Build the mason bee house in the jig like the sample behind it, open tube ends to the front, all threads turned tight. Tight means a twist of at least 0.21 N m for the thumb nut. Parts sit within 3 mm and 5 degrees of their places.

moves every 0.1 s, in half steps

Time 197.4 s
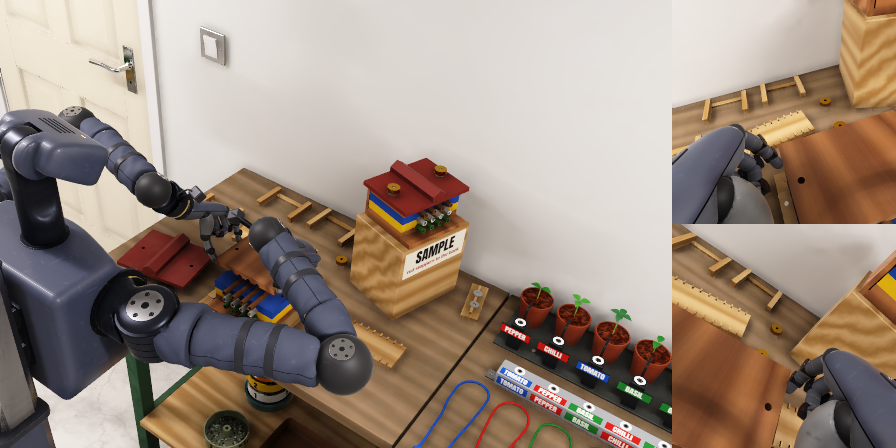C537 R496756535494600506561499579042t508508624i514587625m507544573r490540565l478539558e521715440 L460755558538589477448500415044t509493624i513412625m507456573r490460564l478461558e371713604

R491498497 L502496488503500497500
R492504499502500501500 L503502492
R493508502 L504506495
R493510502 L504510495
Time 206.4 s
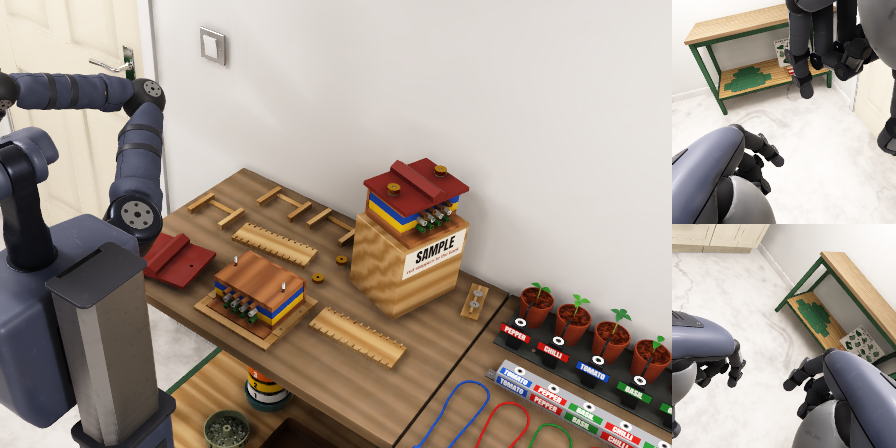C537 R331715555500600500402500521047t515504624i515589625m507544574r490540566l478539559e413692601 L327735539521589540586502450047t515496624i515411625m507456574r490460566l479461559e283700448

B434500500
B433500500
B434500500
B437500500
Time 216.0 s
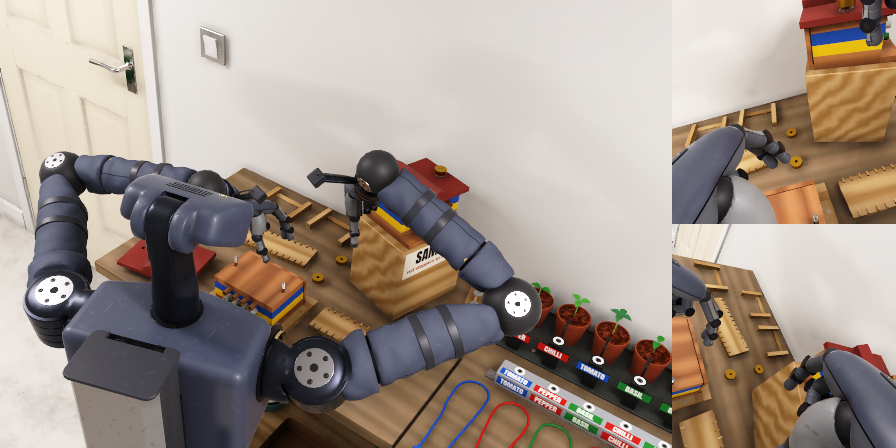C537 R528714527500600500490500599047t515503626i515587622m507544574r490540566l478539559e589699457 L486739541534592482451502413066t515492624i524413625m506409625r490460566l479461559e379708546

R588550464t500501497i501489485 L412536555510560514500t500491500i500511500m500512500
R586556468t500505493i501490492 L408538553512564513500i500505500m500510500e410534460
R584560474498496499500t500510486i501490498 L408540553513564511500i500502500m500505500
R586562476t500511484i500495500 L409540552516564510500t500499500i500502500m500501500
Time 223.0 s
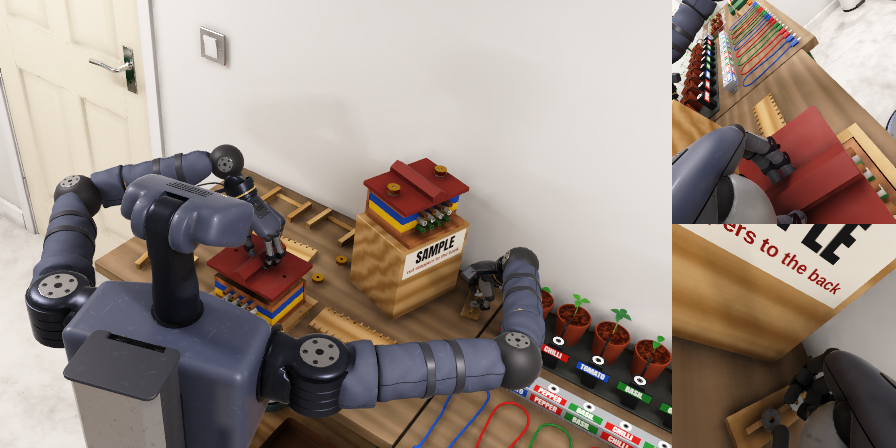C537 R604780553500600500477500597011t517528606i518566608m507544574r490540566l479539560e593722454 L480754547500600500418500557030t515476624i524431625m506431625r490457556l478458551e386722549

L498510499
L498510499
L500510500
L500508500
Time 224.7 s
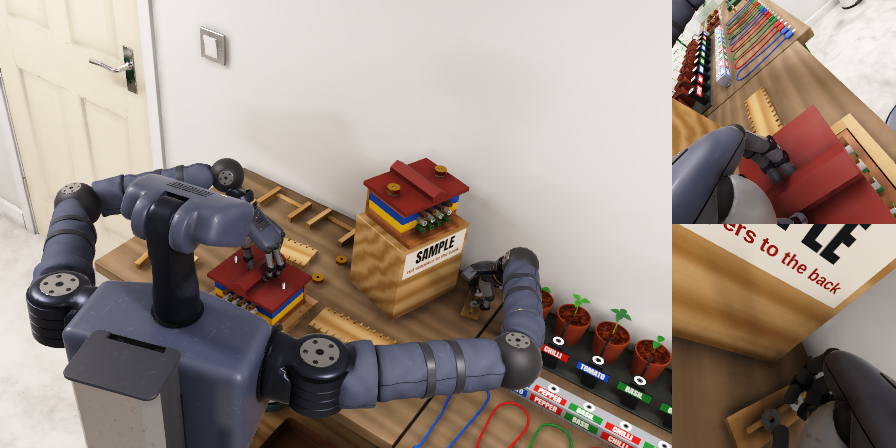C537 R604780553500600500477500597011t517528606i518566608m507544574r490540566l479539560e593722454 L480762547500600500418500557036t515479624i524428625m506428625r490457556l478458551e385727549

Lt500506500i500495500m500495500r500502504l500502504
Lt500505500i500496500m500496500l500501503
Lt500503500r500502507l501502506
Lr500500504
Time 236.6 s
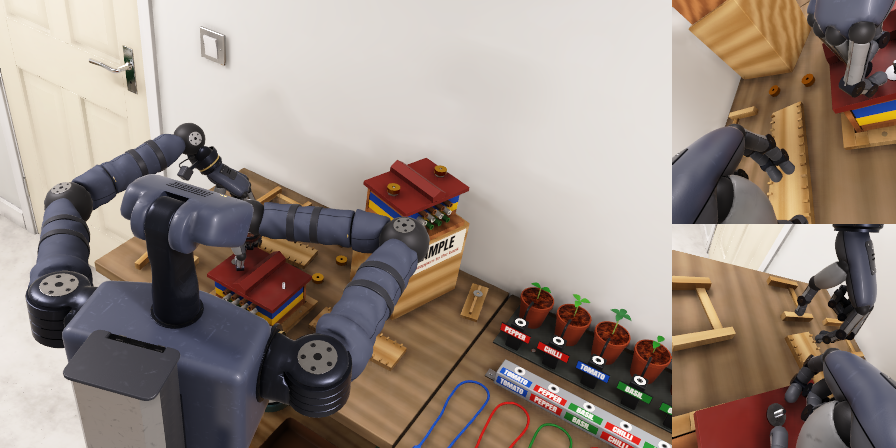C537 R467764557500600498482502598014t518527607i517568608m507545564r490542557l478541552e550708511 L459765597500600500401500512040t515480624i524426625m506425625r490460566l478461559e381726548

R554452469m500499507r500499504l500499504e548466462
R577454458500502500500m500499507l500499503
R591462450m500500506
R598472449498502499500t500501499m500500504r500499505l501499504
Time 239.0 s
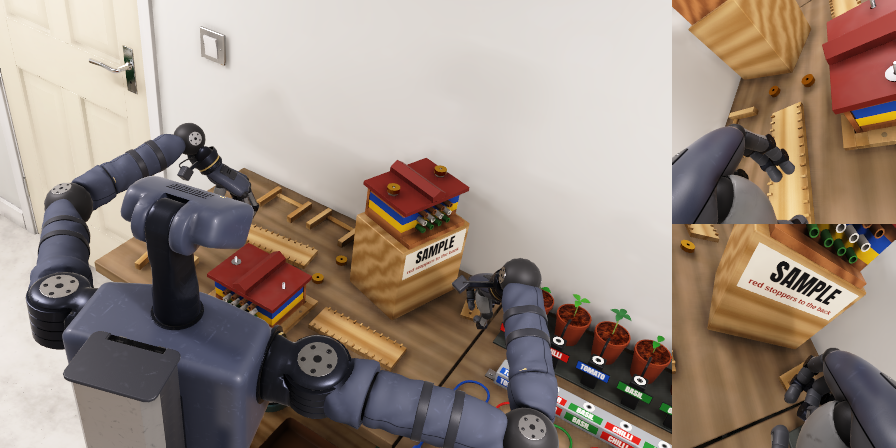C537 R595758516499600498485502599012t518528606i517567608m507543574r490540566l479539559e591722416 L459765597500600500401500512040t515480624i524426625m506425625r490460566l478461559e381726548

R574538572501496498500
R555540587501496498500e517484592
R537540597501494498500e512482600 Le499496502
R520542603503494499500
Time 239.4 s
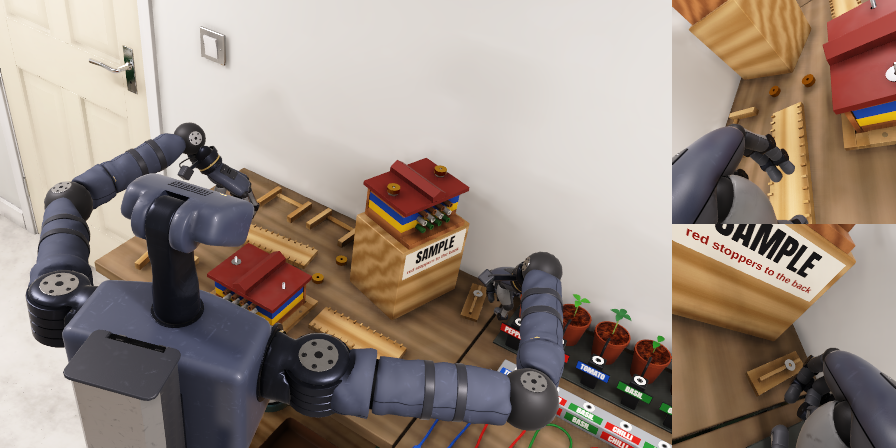C537 R608767533499600498482502598012t518528606i517567608m507543574r490540566l479539559e594719434 L459765597500600500401500512040t515480624i524426625m506425625r490460566l478461559e381725548

R509540608503494499500
R498542604501494498500
R492540597
R489538577503498499500
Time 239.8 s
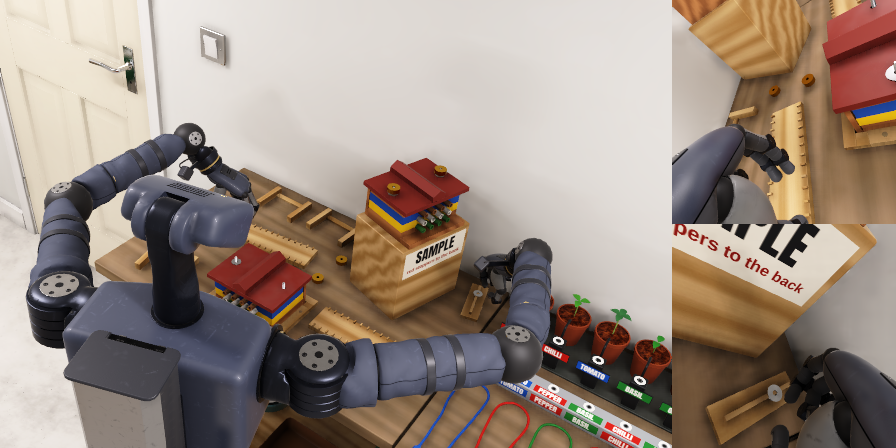C537 R609775555500600499478501598012t518528606i517567608m507543574r490540566l479539559e592720458 L459765597500600500401500512040t515480624i524426625m506425625r490460566l478461559e381726548

R490532552503498499500
R493520525
R497508509
hold
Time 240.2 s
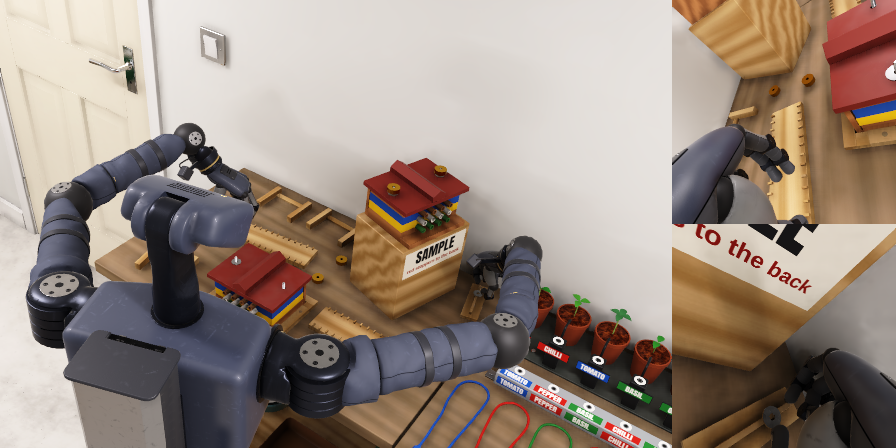C537 R608780562500600500477500597012t518528606i517567608m507543574r490540566l479539559e590722465 L459765597500600500401500512040t515480624i524426625m506425625r490460566l478461559e381726548

hold
R498504499503500499500
R496510500504500500500
R496516500504500500500
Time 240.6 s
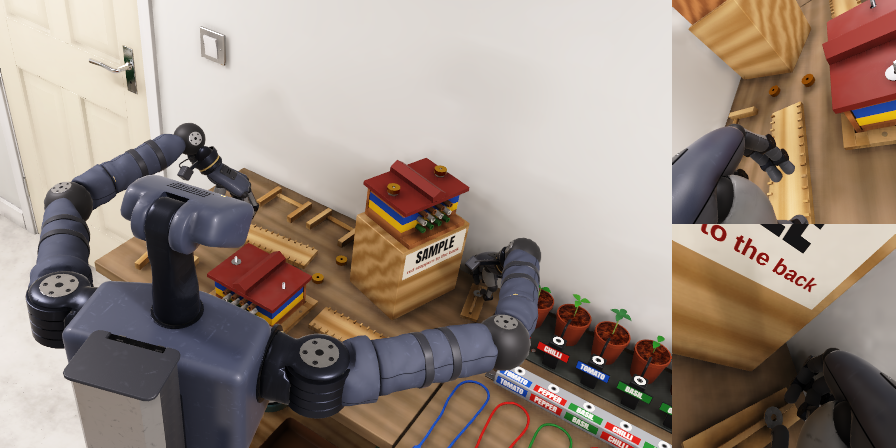C537 R607781562501600501477499597012t518528606i517567608m507543574r490540566l479539559e591723464 L459765597500600500401500512040t515480624i524426625m506425625r490460566l478461559e381726548

R497518501e500502496
R500518500e498500499
R499512502
R500508500
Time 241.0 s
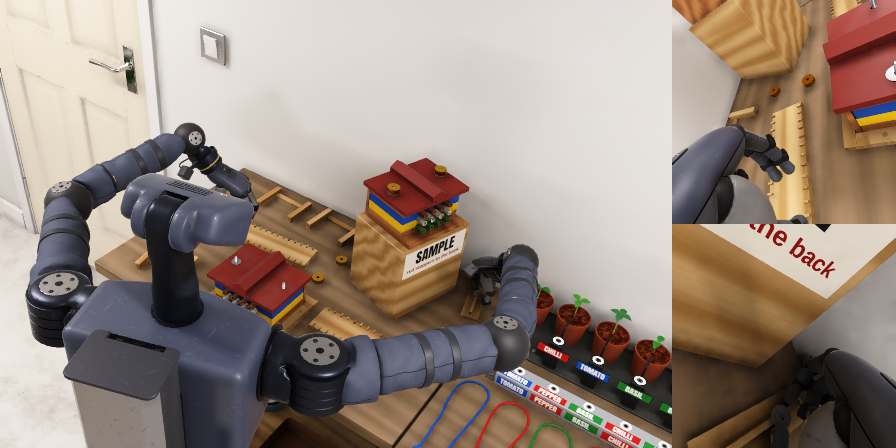C537 R607785562501600502477498597012t518528606i517567608m507543574r490540566l479539559e591723464 L459765597500600500401500512040t515480624i524426625m506425625r490460566l478461559e381725548

hold
hold
Rt500504500i501496500
Ri501495500
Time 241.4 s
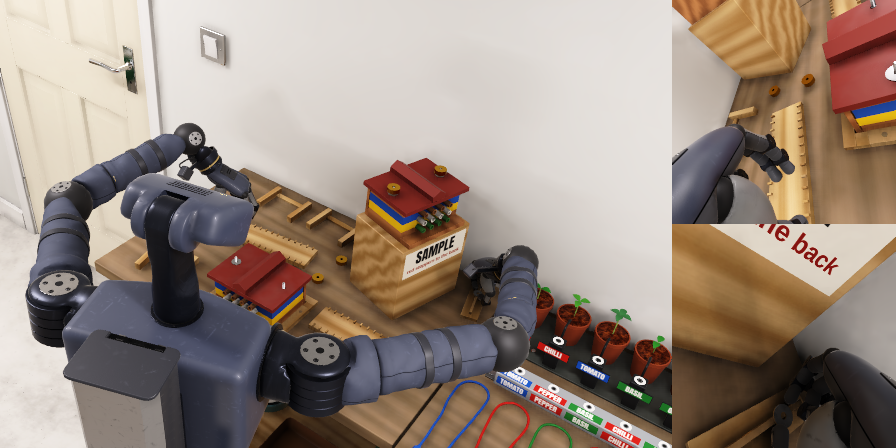C537 R607785562501600502477498597010t518529606i518565608m507543574r490540566l479539559e591724464 L459765597500600500401500512040t515480624i524426625m506425625r490460566l478461559e381725548

Rt500504500i501495500
Ri500495500
Rt500500499i500498499
Rt500502498i500497498m500500497r500500497l500501498
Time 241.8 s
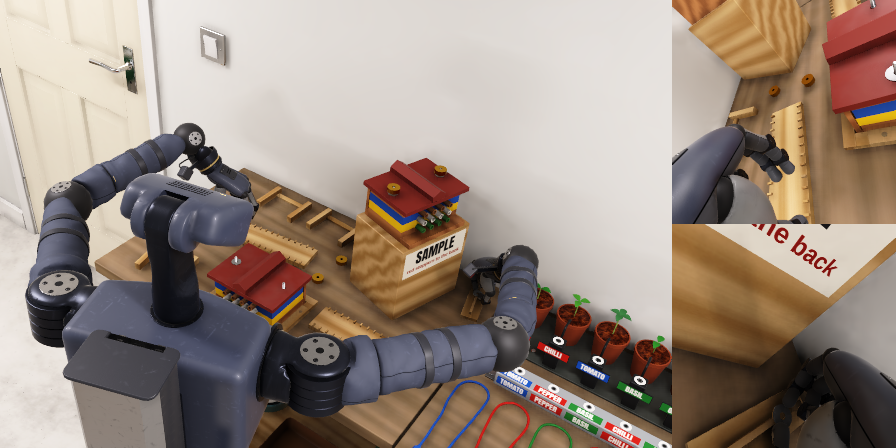C537 R607785562501600502477498597007t517530606i518562608m507543574r490540566l479539559e591724464 L459765597500600500401500512040t515480624i524426625m506425625r490460566l478461559e381725548

R501498498l501500497
R502486488502504501500t501504499i501496499m500500497r500500497l501500497
R504472472502510501500m500500497r500500497l501501498
R505458446500518500500m500500497l500500498
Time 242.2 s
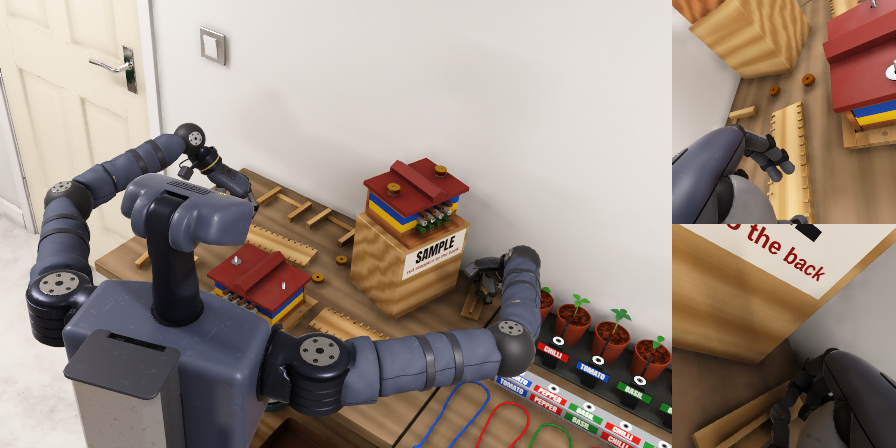C537 R608781558501600503482497598007t518531606i518562608m507544570r490540562l479540556e592722460 L459765597500600500401500512040t515480624i524426625m506425625r490460566l478461559e381725548

R504450425498524499500t500504498m500500497r500500497l500500498
R502448409498528499500m500500497l500500498
R495448402500530500500
R483448402499530502500m500500497r500501498l500501498
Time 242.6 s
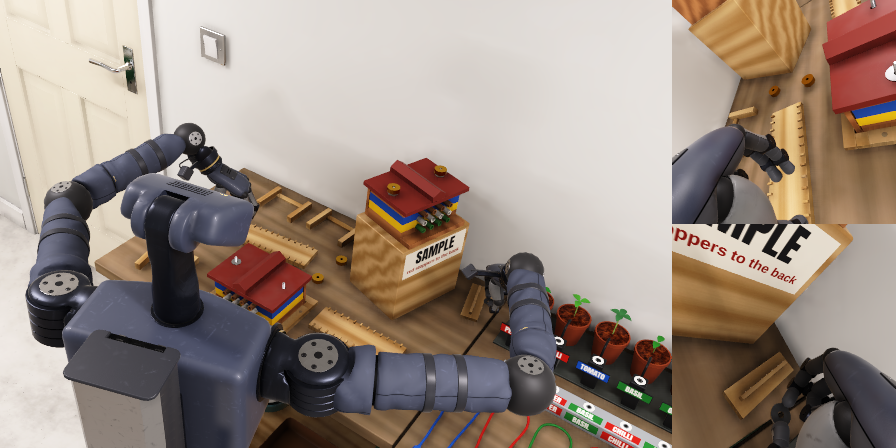C537 R608770539502600503503497600006t518531606i518562609m507544566r490540559l478540554e594719438 L459765597500600500401500512040t515480624i524426625m506425625r490460566l478461559e381725548

R471448406499526502500
R455450413497520501500
R440454420497514501500m500501499r500501499l500501499
R423458437e483518443
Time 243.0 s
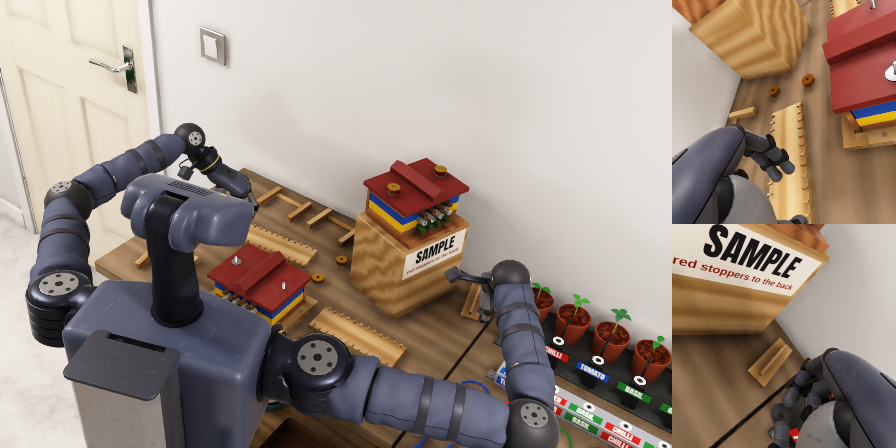C537 R597760521502600502517497599007t518531606i518562609m507544564r490541558l478541552e592721418 L459765597500600500401500512040t515480624i524426625m506425625r490460566l478461559e381725548

R408464453497498503500e486516463
R397472473497488503500e494510487
R391478490497482501500
R389484502497478501500
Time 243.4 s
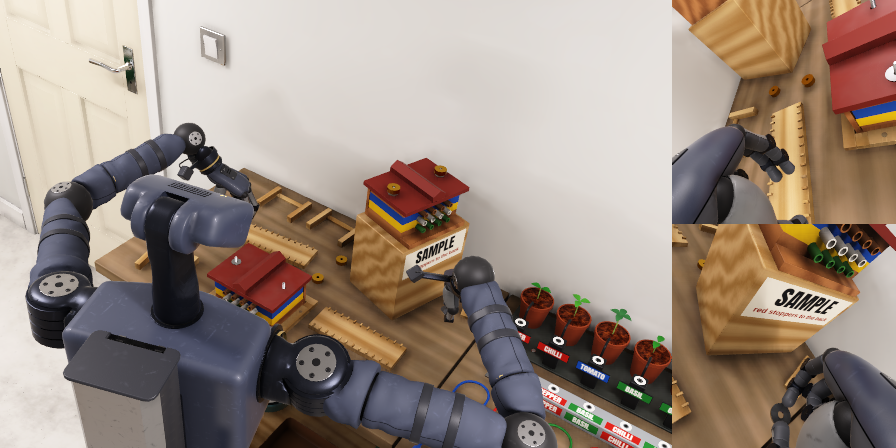C537 R575754515502600502508498600007t518531606i518562609m507545564r490542557l478541552e590723413 L459765597500600500401500512040t515480624i524426625m506425625r490460566l478461559e381725548

R388486510497476501500
R387490516497472503500
R388494521499472502500
R390496526499472502500
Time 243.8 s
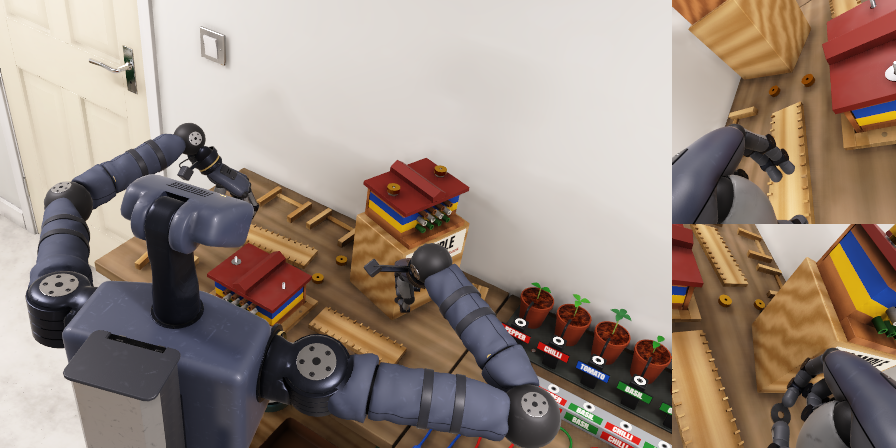C537 R551752519501600501489499599007t518531606i518562609m507545564r490542557l478541552e593719423 L459765597500600500401500512040t515480624i524426625m506425625r490460566l478461559e381726548

R392496528499470502500
R393498531499468502500e505466589
R392500533499470502500
R392500533500470500500
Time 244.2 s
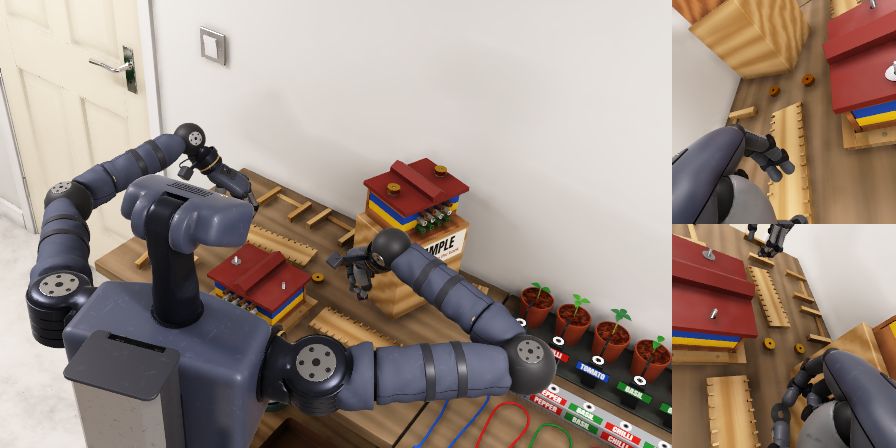C537 R528752525500600500467500594007t518531606i518562609m507545564r490542557l478541552e594713443 L459765597500600500401500512040t515480624i524426625m506425625r490460566l478461559e381725548

R393504535500468500500
R394506538499468502500e474472610
R396508538499468502500
R404510535502470501500
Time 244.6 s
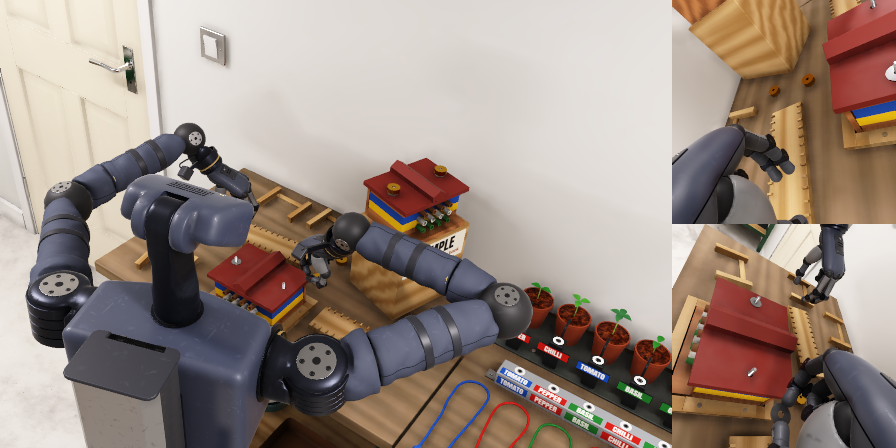C537 R506754533501600499445501584007t518531606i518562609m507545564r490542557l478541552e588707467 L459765597500600500401500512040t515480624i524426625m506425625r490460566l478461559e381725548

R416512531502474501500
R440514525501480503500
R462514516499488502500
R483510506500494500500
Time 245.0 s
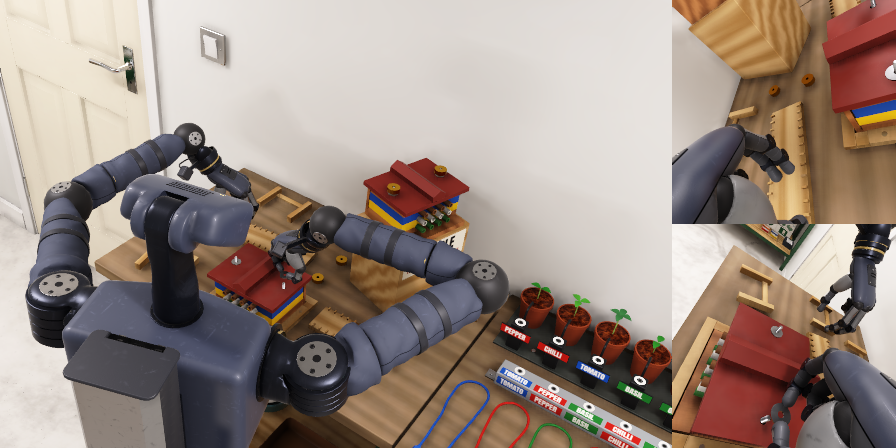C537 R494757537500600499435501576007t518531606i518562609m507545564r490542557l478541552e582707482 L459765597500600500401500512040t515480624i524426625m506425625r490460566l478461559e381725548

Rt500503499i501495497r500501500
R500500500502500501500
hold
hold
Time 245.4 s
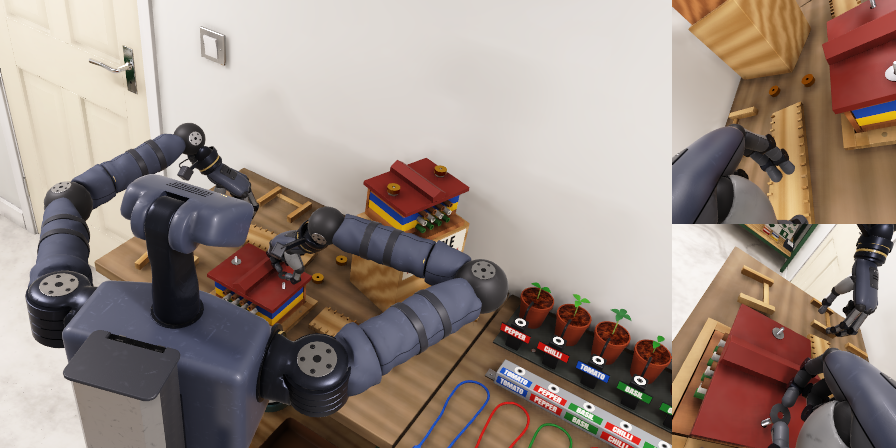C537 R494757538500600500435500576007t518531607i519561608m507545564r490542557l478541552e581707482 L459765597500600500401500512040t515480624i524426625m506425625r490460566l478461559e381725548

hold
R502502501496502505500
R503504503493502508500
R504504506492500510500e501504496
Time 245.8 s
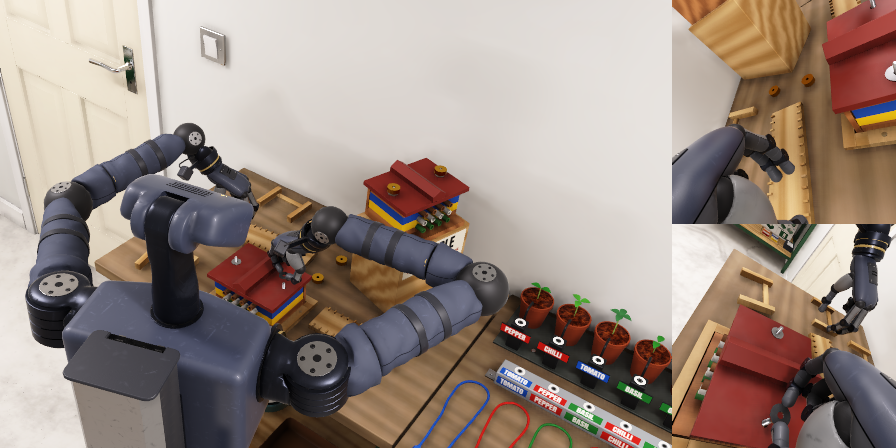C537 R494757538496600496435500576007t518531607i519561608m507545564r490542557l478541552e582708482 L459765597500600500401500512040t515480624i524426625m506425625r490460566l478461559e381725548

R502506505493500508500
R501508503496500505500
R501510498
R501510498
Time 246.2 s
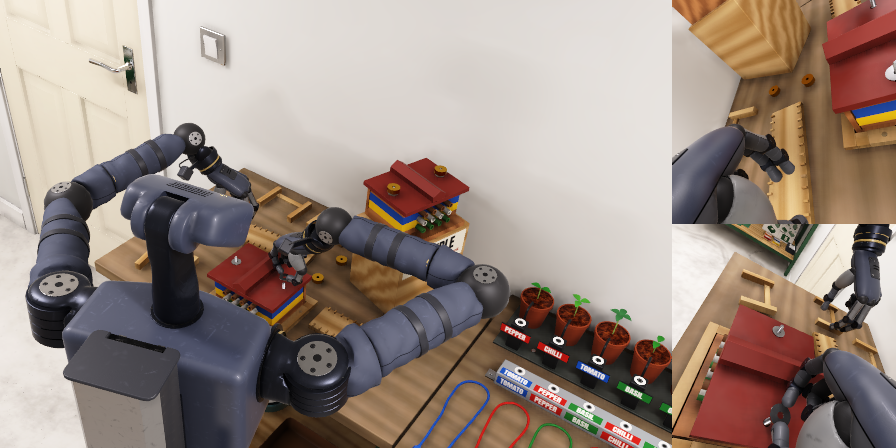C537 R494759538493600494435500576007t518531607i519561608m507545564r490542557l478541552e582709481 L459765597500600500401500512040t515480624i524426625m506425625r490460566l478461559e381726548

R500512500
R500512500
R500512500
R500512500
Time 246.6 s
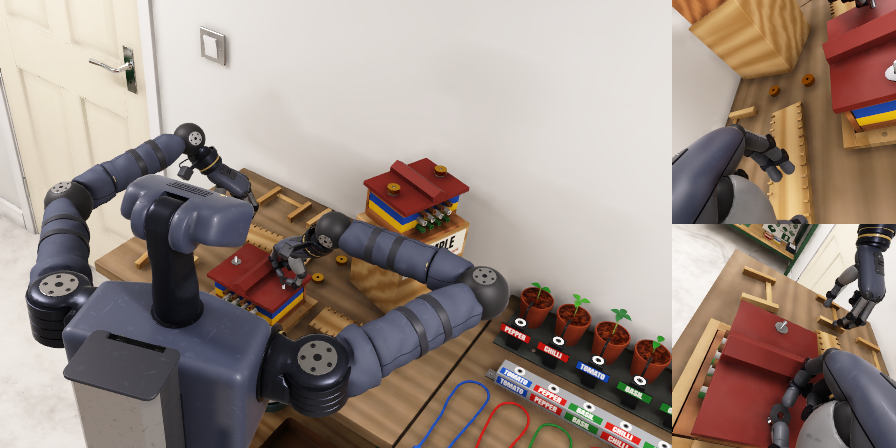C537 R494762538493600494435500576007t518531607i519561608m507545564r490542557l478541552e582710481 L459765597500600500401500512040t515480624i524426625m506425625r490460566l478461559e381726548

R500510500
R501510498
R501510498
R500512500i500497499m500500501
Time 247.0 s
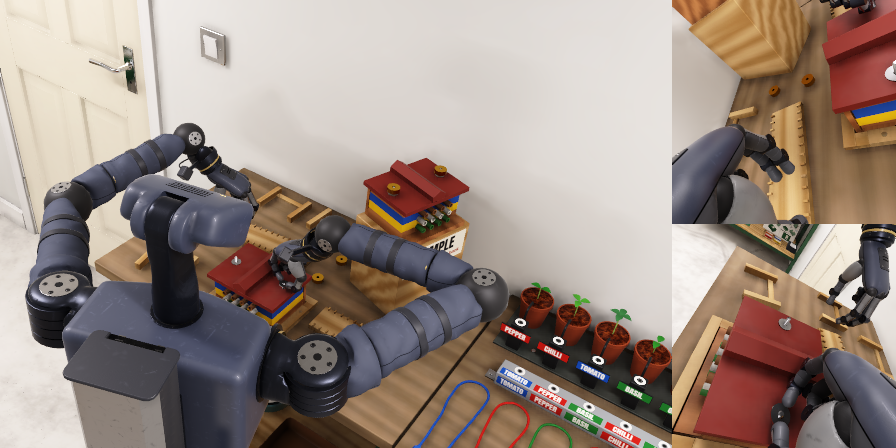C537 R494764538493600494435500576007t518531607i519561608m507545564r490542557l478541552e582712482 L459765597500600500401500512040t515480624i524426625m506425625r490460566l478461559e381725548

R500512500t500503498l501500501
R500512500t500502498i500498499m500500502r500499501l501499502
R500510500m500499502r500499502
R500506500m500499502l500499502
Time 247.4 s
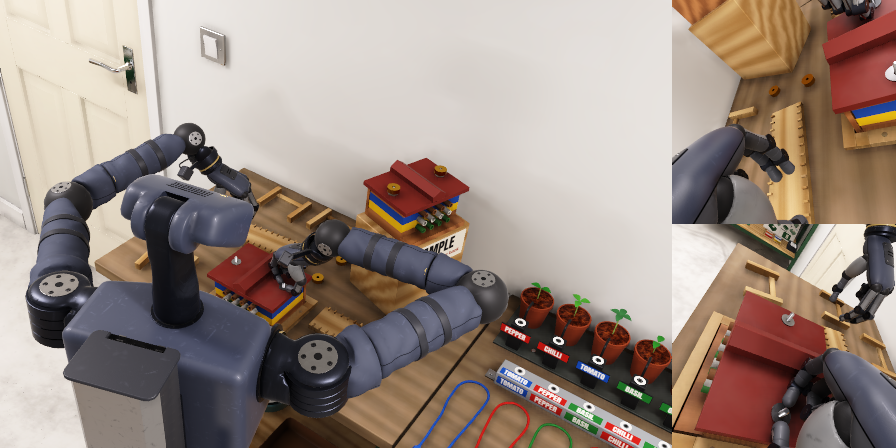C537 R494766538493600494435500576007t518531606i518562608m507544566r490542559l479541553e582713482 L459765597500600500401500512040t515480624i524426625m506425625r490460566l478461559e381726548

Rm500500502
hold
hold
Rt500501499i500498499
Rt500500501i500499500m500500499
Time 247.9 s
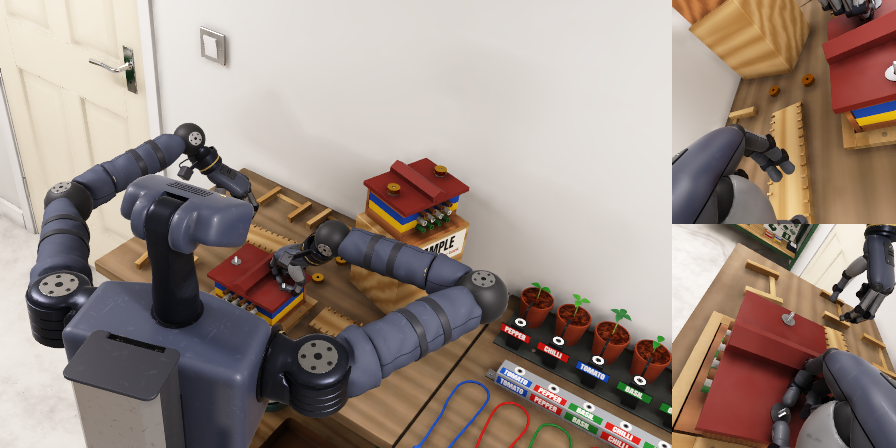C537 R494766538493600494435500576007t518531606i518562608m507544568r490542560l478540554e582713482 L459765597500600500401500512040t515480624i524426625m506425625r490460566l478461559e381726548

Rt500498500i500502500
Rt500496501i500503500
Rt500496500i500505500
hold
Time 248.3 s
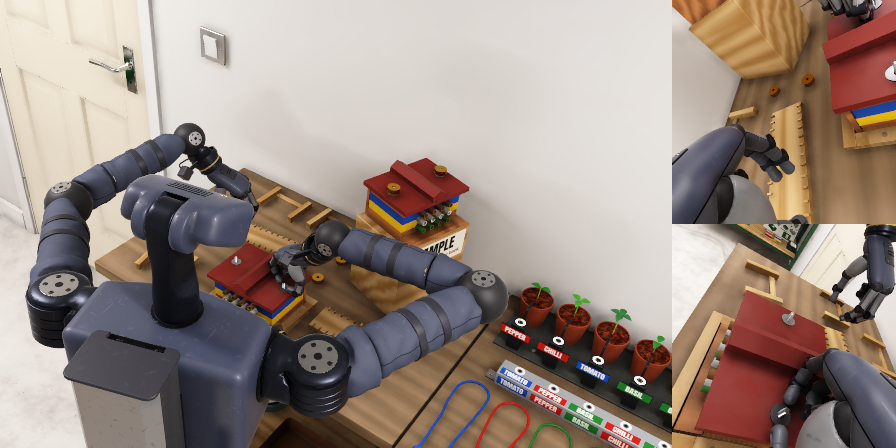C537 R494766538493600494435500576012t518527607i518566608m507544567r490541560l478540554e582713482 L459765597500600500401500512040t515480624i524426625m506425625r490460566l478461559e381726548

hold
Rm500499503r500500502l500500502
Ri499500500m500499504l501499502 L509500499
L525502496500496500500
Rt499500500m500500503r500500502l500500502 L546506491500490500500
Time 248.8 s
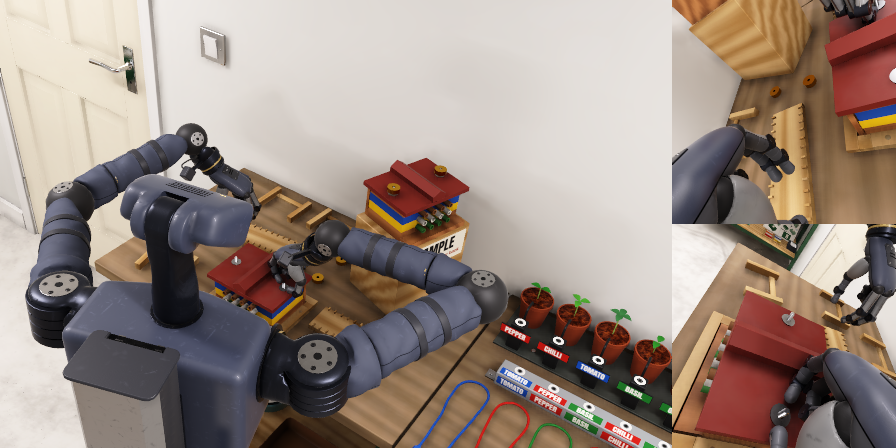C537 R494766538493600494435500576013t518527607i517567608m507543570r490541561l479539556e582713482 L461765597500600500401500511040t515480624i524426625m506425625r490460566l478461559e382726548

Rm500500503l500500502 L567512486500486500500
R500490500r500500502 L584516486500482500500
R500474500498498499500 L595518484501480498500e550500508
R500462496500488500500r500500502l500500501 L600518484501480498500e560494509
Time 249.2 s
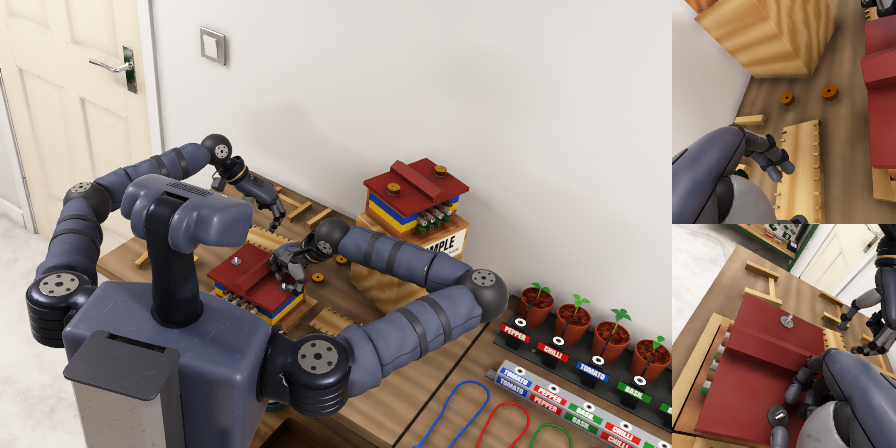C537 R494764538494600493435501576013t517527607i517567608m507543573r490541564l479539558e582712482 L478768594500600500400500498040t515480624i524426625m506425625r490460566l478461559e391726550

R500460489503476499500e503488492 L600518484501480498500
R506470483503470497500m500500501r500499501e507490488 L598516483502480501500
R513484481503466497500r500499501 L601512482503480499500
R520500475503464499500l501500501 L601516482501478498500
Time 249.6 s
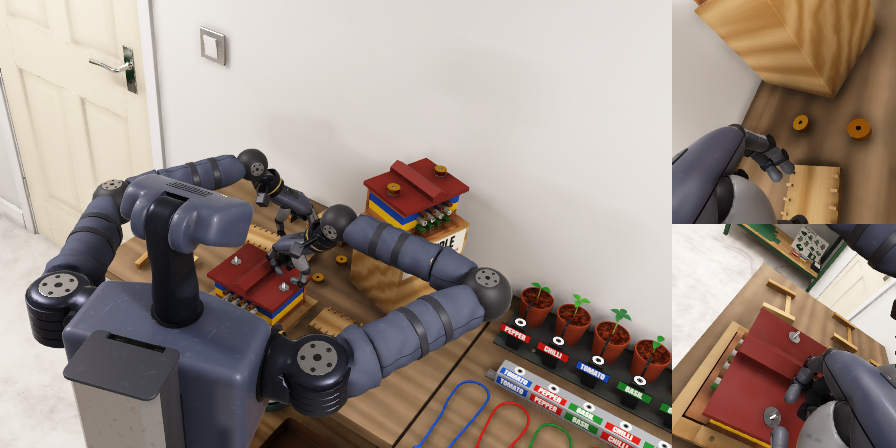C537 R495758535496600495421501561013t517527607i517567608m507543574r490541565l478539559e583710480 L500772591500600500401500483040t515480624i524426625m506425625r490460566l478461559e406725551

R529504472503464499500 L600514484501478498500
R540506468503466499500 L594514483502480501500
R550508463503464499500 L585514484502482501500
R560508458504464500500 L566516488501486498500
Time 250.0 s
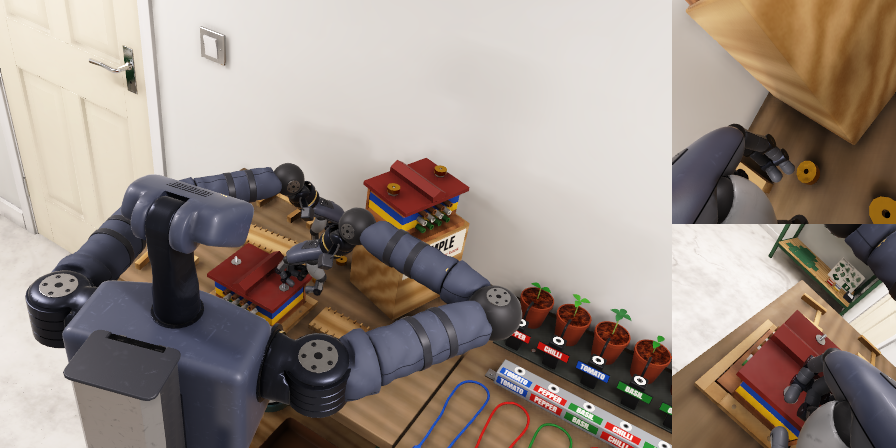C537 R504759529498600496407500538013t517527607i517567608m507543574r490540566l479539560e587715472 L520775588500600500405500469040t515480624i524426625m506425625r490460566l478461559e424725548

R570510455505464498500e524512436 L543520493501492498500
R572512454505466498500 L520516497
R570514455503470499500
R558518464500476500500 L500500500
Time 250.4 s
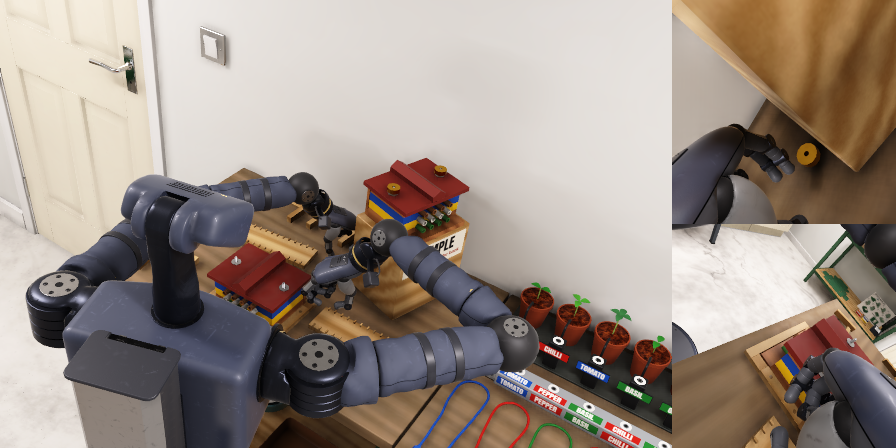C537 R519762519500600500401500514013t517527607i517567608m507543574r490540566l479539560e592718458 L526778587500600500406501465040t515480624i524426625m506425625r490460566l478461559e431727546

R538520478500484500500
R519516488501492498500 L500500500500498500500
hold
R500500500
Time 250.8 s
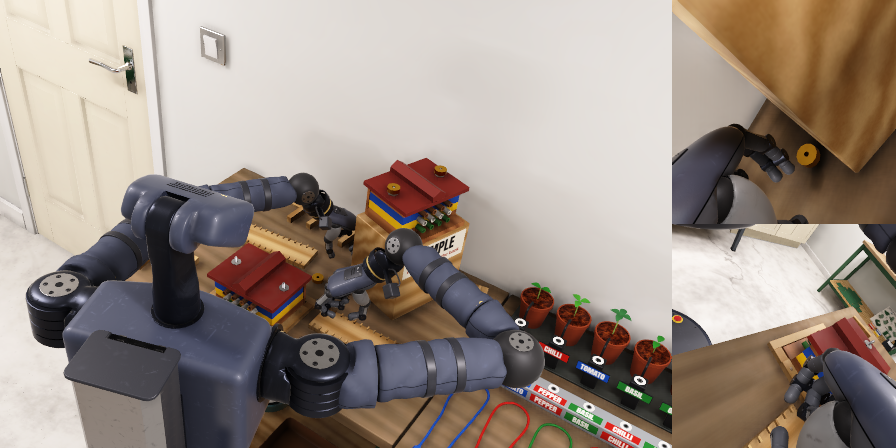C537 R524765516500600500400500507013t517527607i517567608m507543574r490540566l479539560e593720453 L526778587500600501407501464040t515480624i524426625m506425625r490460566l478461559e431726546

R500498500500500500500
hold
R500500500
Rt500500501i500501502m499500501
